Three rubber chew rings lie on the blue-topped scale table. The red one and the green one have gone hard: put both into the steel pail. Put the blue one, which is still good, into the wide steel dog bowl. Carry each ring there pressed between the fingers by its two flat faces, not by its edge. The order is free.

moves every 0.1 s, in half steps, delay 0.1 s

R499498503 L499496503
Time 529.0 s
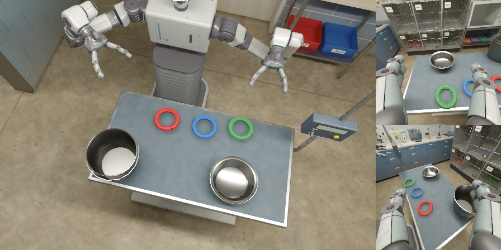C566 R438738425566541437432496426126t500425646i512574647m488574647e368793508 L605764420477533409405511528126t500575645i512426647m488426647e641828508

L498496504
L492498503500502500500
L483500504499506503500
L473504507502510506500e501500509
L464506508503514508500e504498512
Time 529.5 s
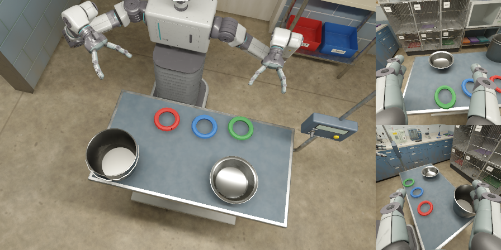C566 R438738425566541437432496426126t500425646i512574647m488574647e368793508 L602764420473533409405509531126t500575645i512426647m488426647e641828509

L454506510502518510500e503498515
L444508514502522513500e501500516
L438508519504526517500e503500518
L433508522508528522500e503498518
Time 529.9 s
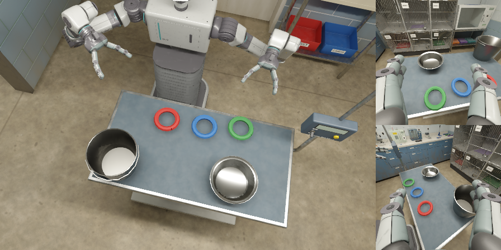C566 R438738425566541437432496426126t500425646i512574647m488574647e368793508 L592767423458532415410501544126t500575645i512426647m488426647e642828512

L429506527511530526500e504496519
L428504533512532531500e503496525
L429498537513532537500e502496528
L431492541517532542500e503494529
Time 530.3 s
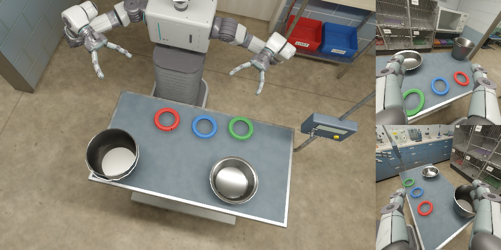C566 R438739425566541437432496426126t500425646i512574647m488574647e368793508 L576768429435528429424479562126t500575645i512426647m488426647e642828518

L436486542522532546500e504492531
L446480538526530552500e504490531
L457470532530526557500e504488531
L468462524534522559500e505488528
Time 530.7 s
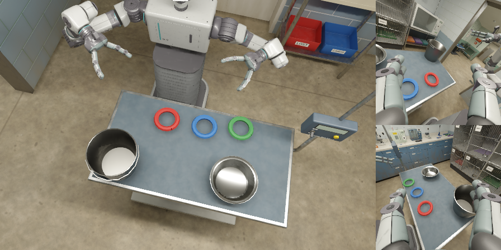C566 R438739425566541437432496426126t500425646i512574647m488574647e368793508 L562764438413508452457440568126t500575645i512426647m488426647e643826525

L480452514536518563500e505484525
L493448497539514568500e506482523
L505446479547508572500e507482517
L517450461553504573500e506484505
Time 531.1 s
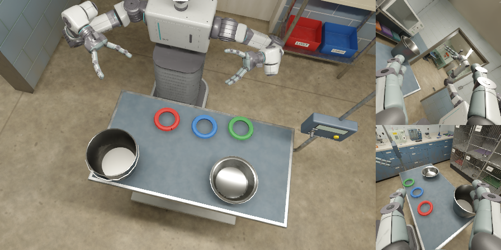C566 R438738425566541437432496426126t500425646i512574647m488574647e368793508 L560753437412478459501411546126t500575645i512426647m488426647e645822530

L529456443562504576500e505490489
L539462427574506582500e503500476
L543470412584510590500e500508461
L541486404591516593500
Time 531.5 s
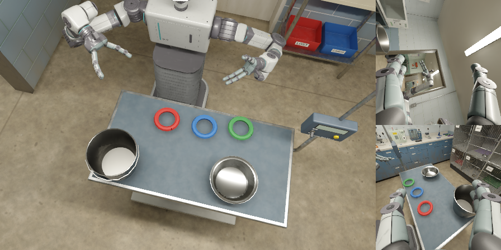C566 R438738425566541437432496426126t500425646i512574647m488574647e368793508 L567745424427458447549413503126t500575645i512426647m488426647e645821526

L528510400596522594500
L513536399601524590500
L496560406606522583500e497502439
L487574421602514570500e498494445
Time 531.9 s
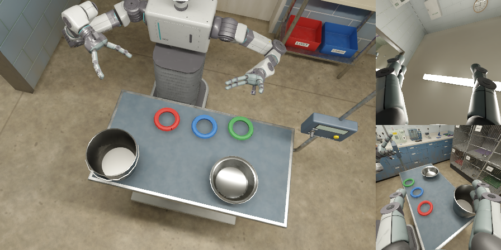C566 R438739425566541437432496427126t500425646i512574647m488574647e368793508 L572750401445463425583479449126t500575645i512426647m488426647e645823514

L481584438599508558500e501486448
L484588453593500550500e503482454
L488590472586494540500e503478462
L491588484583490535500e505474465
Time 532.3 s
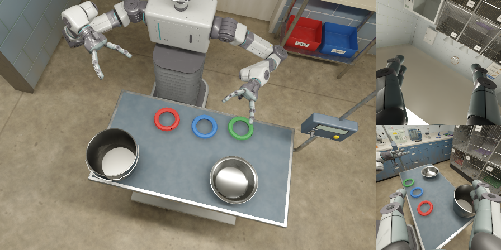C566 R438739425566541437432496427126t500425646i512574647m488574647e368793508 L568770388450499414574550456126t500575645i512426647m488426647e645820505

L493588497581486529500e506468467
L497582509575484524500e505470472
L499578523571482519500e505470475
L502570530565480513500e506470477
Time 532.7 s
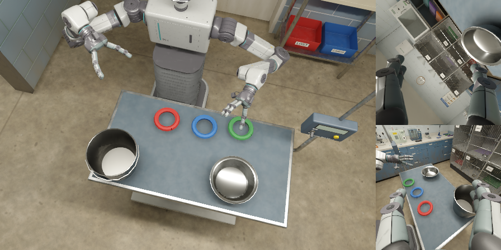C566 R438738425566541437432496426126t500425646i512574647m488574647e368793508 L567790387454538420563578502126t500575645i512426647m488426647e645816500

L504564534560478510500e506468477
L506556537553478507500e504472481
L510546539547480501500e504474485
L510538539542482500500e504472485
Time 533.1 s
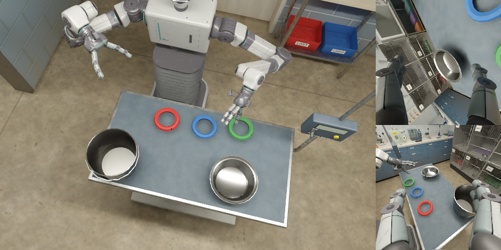C566 R438738425566541437432496426126t500425646i512574647m488574647e368793508 L568805395463567436554572544126t500575645i512426647m488426647e646811496

L511530536536482499500e504476488
L511524534530484498500e503480491
L510516529525488497500e504480492
L508514526519490496500e503486493
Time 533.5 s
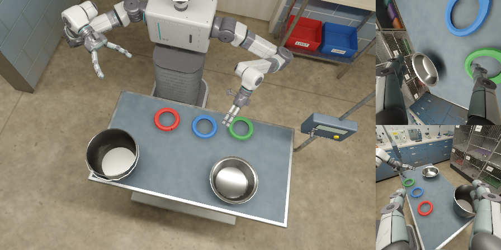C566 R438738425566541437432496426126t500425646i512574647m488574647e368793508 L571812402470582450547558567126t500575645i512426647m488426647e646808494

L508508519513492498500e502486496
L505502514509496499500e503486498
L504502509
L501498504
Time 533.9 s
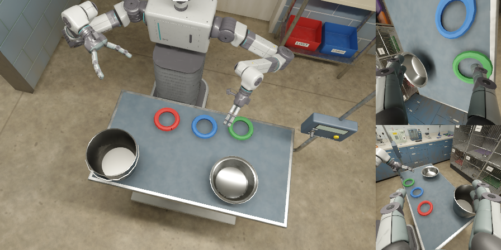C566 R438739425566541437432496426126t500425646i512574647m488574647e368793508 L573814406474587457545550574126t500575645i512426647m488426647e646808494

hold
hold
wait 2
L501494504
hold
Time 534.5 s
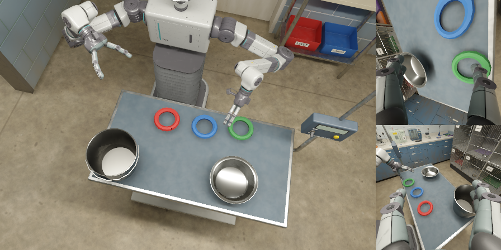C566 R438738425566541437432496426126t500425646i512574647m488574647e368793508 L573814406474586457545550574126t500575645i512426647m488426647e646808494

hold
hold
R481496508 L502504503502502499500t500494500i500506500m500506500
R460496513 L508512502502504499500t500489500i500511500m500511500
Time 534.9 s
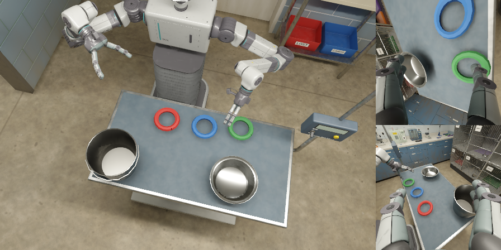C566 R437738425566541437432496426126t500425646i512574647m488574647e368793508 L573814406474587458545550574126t500574646i512427647m488427647e646808494

R441498517 L513518501502506499500t500488500i500512500m500512500
R429498517 L516520501502508499500t500490500i500511500m500511500
R423496519 L516522501502510496500t500493500i500511500m500511500
R420498521 L516524501502510496500t500494500i500511500m500511500
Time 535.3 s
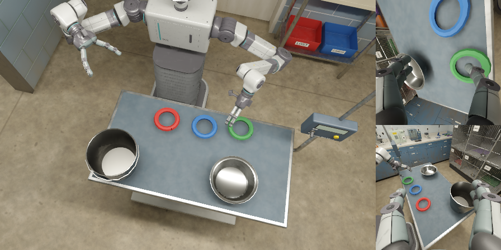C566 R423738428566541437432496427126t500425646i512574647m488574647e365794515 L576819406473588461550548572101t500560646i512442647m488442647e645813496

R430498519 L517524500502510499500t500495500i500511500m500511500
R441498517 L520526501502510499500t500494500i500511500m500511500
R459496511 L520526501503510498500t500493500i500511500m500511500
R478498508 L517524500503510498500t500492500i500511500m500511500
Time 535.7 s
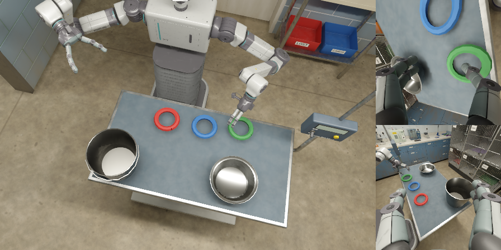C566 R410738431566540437432496426126t500425646i512574647m488574647e363795521 L580825405471589464556546569081t500553646i512455647m488455647e644817498

R491498504 L517524500502510496500t500491500i500510500m500510500
L517524500502510496500t500491500i500505500m500505500
R499496503 L517524500503510498500t500491500i500504500m500504500
L517524500502510499500t500492500
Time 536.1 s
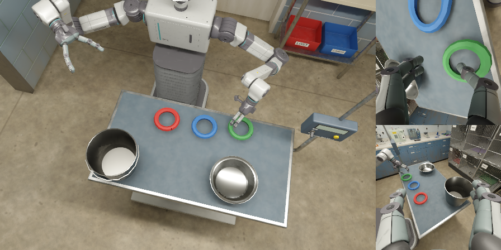C566 R409738432566541437432496426126t500425646i512574647m488574647e363795521 L583831405470590468562543565062t500543646i512464647m488464647e644819500

L520526501502510499500t500499499i500504499m500504499
L518524502503510498500t500489498i500511498m500511498
L516520501502510496500t500499500i500501500m500501500
L513518501501508497500t500490499i500504500m500504500
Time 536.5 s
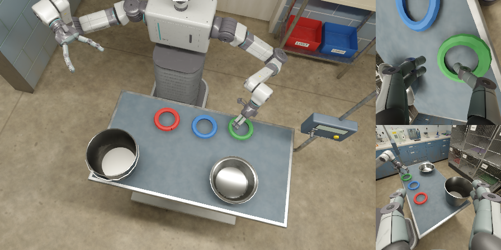C566 R409738431566541437432496426126t500425646i512574647m488574647e363795521 L587837405469591472568541561047t500535645i512471646m488471646e644821501

L510514500502506499500t500501501i500494501m500494501
L506506501t500501500
hold
Li500498500m500498500
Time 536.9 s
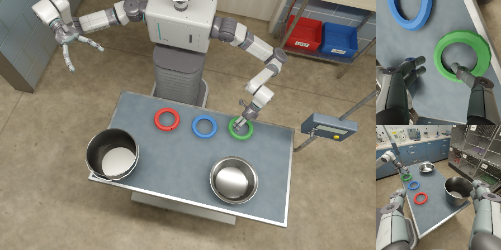C566 R409738431566541437432496426126t500425646i512574647m488574647e363795521 L588839404469591474569540560053t500536645i512465647m488465647e644821502

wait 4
R501496504
hold
R499496506
hold
hold
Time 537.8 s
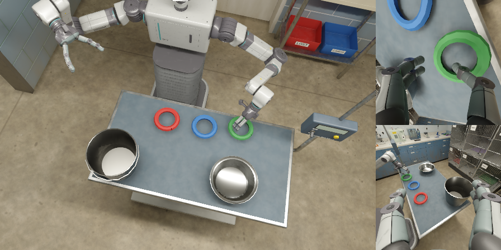C566 R409738432566541437432496426126t500425646i512574647m488574647e362795521 L588839405469591474569540560054t500536645i512465647m488465647e644821502

L502514503
L504530502
L505542504
L509544506
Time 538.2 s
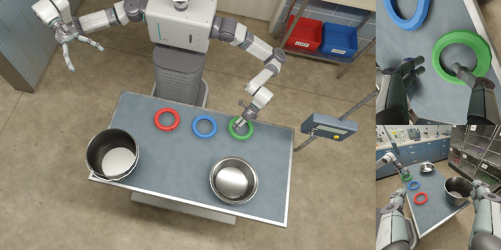C566 R409738432566541437432496426126t500425646i512574647m488574647e362795521 L589845405469591474569541560054t500536645i512465647m488465647e643823504

L516538516
L521528527501500497500
L530516540
L536504548
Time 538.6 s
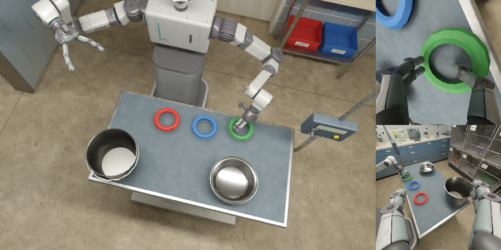C566 R409738432566541437432496426126t500425646i512574647m488574647e362795521 L592851408470592474570540559053t500535645i512465647m488465647e641829511

L540498550
L539490549499500503500
L528476537496500505500t500503501
L520466525492500510500
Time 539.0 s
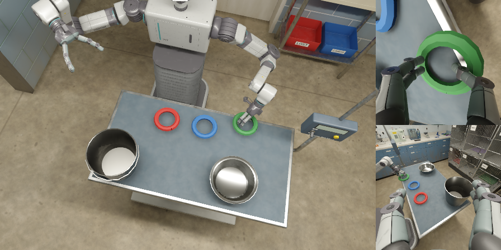C566 R409738432566541437432496426126t500425646i512574647m488574647e362795521 L600849419469591473569542559053t500536645i512465647m488465647e638834521

L516460523487500514500
L517462527484500519500t500500499
L526472541482500523500t500499500
L535486551478500525500
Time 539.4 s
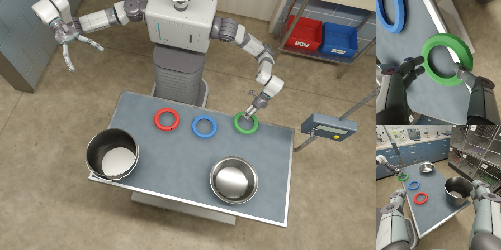C566 R409738432566541437432496426126t500425646i512574647m488574647e362795521 L604842424457582463563557554054t500537645i512465647m488465647e631842529

L539498553478500528500
L537508547476500529500
R501498502 L533514538477500526500
L527516528482500523500
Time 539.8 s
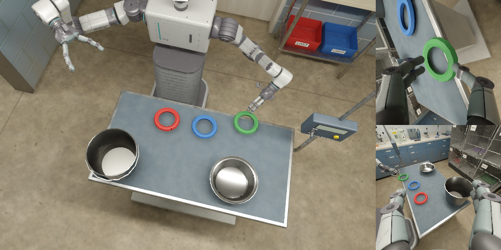C566 R409738432566541437432496426126t500425646i512574647m488574647e362795521 L612843434442565450549576542054t500536646i512465647m488465647e616853542

L517510517487502516500
L511506509492502510500
L505502504496500505500
hold
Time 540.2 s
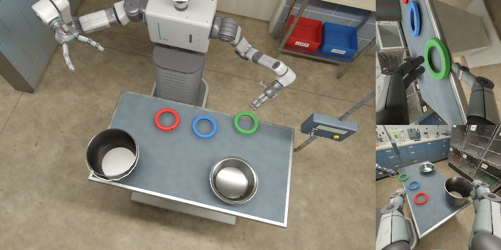C566 R409738432566541437432496426126t500425646i512574647m488574647e363795521 L614845436437556447543583536054t500536646i512465647m488465647e611855543

L499498503
hold
L501500502
L503506501495500503500
L504516502488500511500
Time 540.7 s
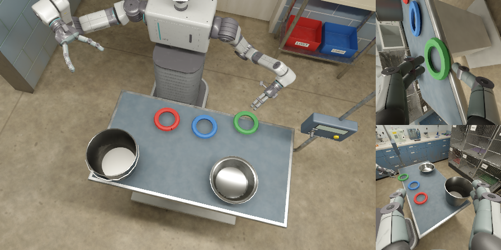C566 R409738432566541437432496426126t500425646i512574647m488574647e362795521 L614845436437555446542583536054t500536646i512465647m488465647e610856544

L505524504484500519500
L505530504482500523500
L506532501480500524500
L503530498478500525500t500497500i500503500m500503500
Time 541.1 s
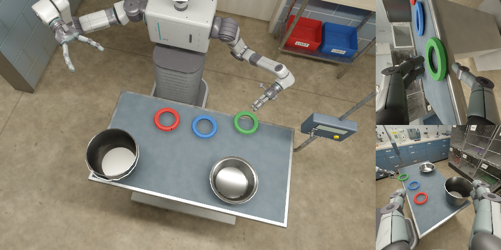C566 R409738432566541437432496426126t500425646i512574647m488574647e362795521 L615851436430539440530592525054t500536646i512465647m488465647e601860544

L498526494478500525500t500494499i500504500m500504500
L492522491478500525500t500498500i500502500m500502500
L486514490482500523500t500494498i500505499m500505499
L484508487484500519500t500497500i500503500m500503500
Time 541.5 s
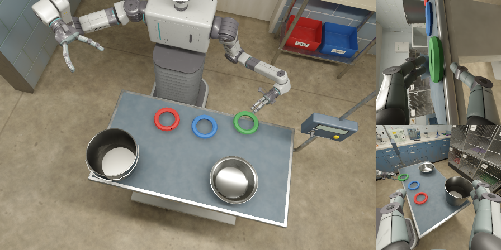C566 R409738432566541437432496426126t500425646i512574647m488574647e362795521 L613856434424513436510599509046t500532645i512468647m488468647e593864541

L484502487487500514500t500492500i500508500m500508500
L485502489492500510500t500489500i500511500m500511500
L490500492t500489500i500512500m500512500
L495498496t500495500i500505500m500505500
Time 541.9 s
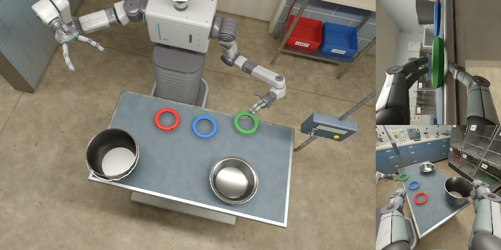C566 R409738432566541437432496426126t500425646i512574647m488574647e362795521 L610857431424504435503600503029t500523645i512477647m488477647e589866538

Lt500492497i500506498m500506498
Lt500481491i500514494m500514494
L500498500t500471484i500522490m500523490
Lt500472485i500522491
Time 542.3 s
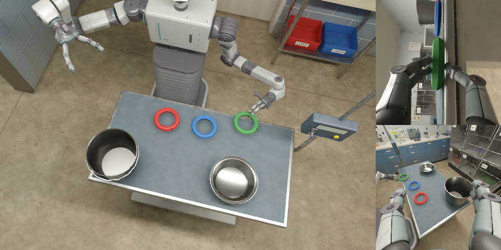C566 R409738432566541437432496426126t500425646i512574647m488574647e362795521 L610857431424504435503600503021t500519644i512480646m488480646e589866538

Lt500471486i500523491m500523491
Lt500472486
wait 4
L501498502
hold
hold
L499480498502500496500
L495460496505500494500
L485440493506502491500
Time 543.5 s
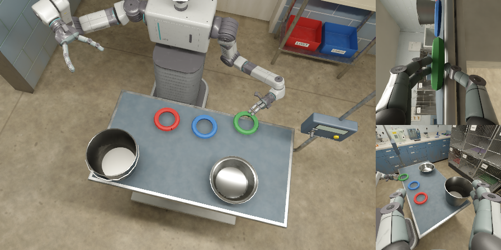C566 R409738432566541437432496426126t500425646i512574647m488574647e362795521 L610854430424506435504600504021t500519644i512480646m488480646e590865538

L473430489505504494500
L459424482505508497500
L445418477505510497500
L436418474503512498500
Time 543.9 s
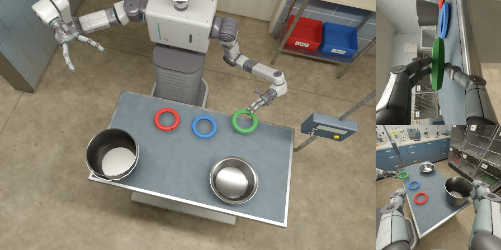C566 R409738432566541437432496426126t500425646i512574647m488574647e362795521 L603840427422512439509599508021t500519644i512480646m488480646e596864536

L431420475503514501500
L430420473501514502500
L430420473501514502500
L430420473501514502500
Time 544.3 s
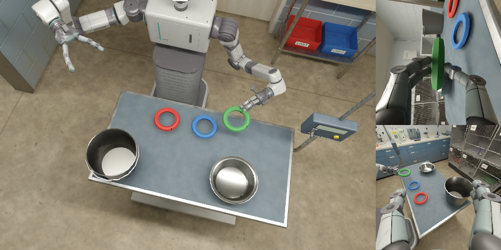C566 R409738432566541437432496426126t500425646i512574647m488574647e362795521 L587823421416515448511599510021t500519644i512480646m488480646e603863526

L432422472501514502500
L430422473503514501500
L427424472504512502500
L423432470507506503500
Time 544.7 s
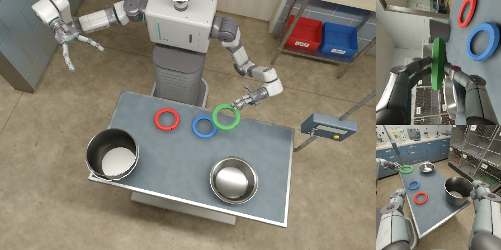C566 R409738432566541437432496426126t500425646i512574647m488574647e362795521 L572807415411516457512599512021t500519644i512480646m488480646e611858512

L417438468511502502500e524474430
L412450468516494501500e519472436
L407456467518488502500
L404460467520486501500
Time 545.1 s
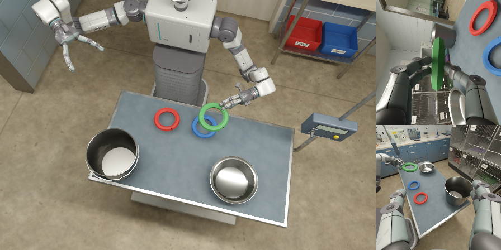C566 R409738432566541437432496427126t500425646i512574647m488574647e362794521 L551795407412520458511597524021t500519644i512480646m488480646e616852497

L404464467521484502500
L400464465523482501500e501456414
L402464463523484501500e483456405
L402464463521484502500e467458399
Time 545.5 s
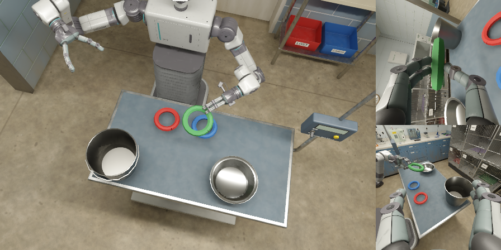C566 R409738432566541437432496427126t500425646i512574647m488574647e362794521 L530788399417528453508591541021t500519644i512480646m488480646e617842480

L402464463521484502500e447460398
L400464465524484503500e429462401
L400460465524484503500e412458405
L400464465523482501500
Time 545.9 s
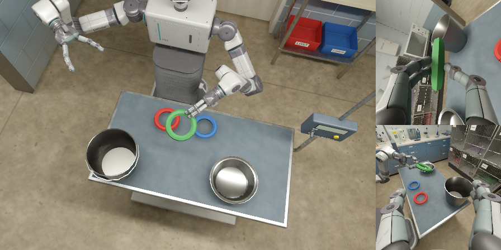C566 R409738432566541437432496427126t500425646i512574647m488574647e362794521 L511782392421535449502584555021t500519644i512480646m488480646e604833459

L399464463523482501500
L400470465523482501500
L397474464522480504500
L400482465523478506500
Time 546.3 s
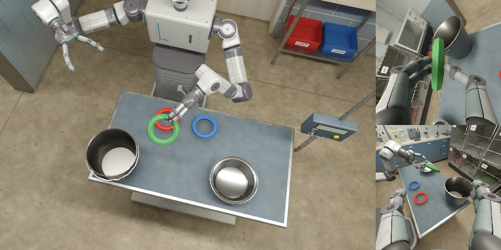C566 R408738432566541437432496427126t500425646i512574647m488574647e362795522 L487776382429545446492571570021t500519644i512480646m488480646e583823445

L400488465523476506500
L400492465525474505500
L401494466523472506500
L400494465525472507500
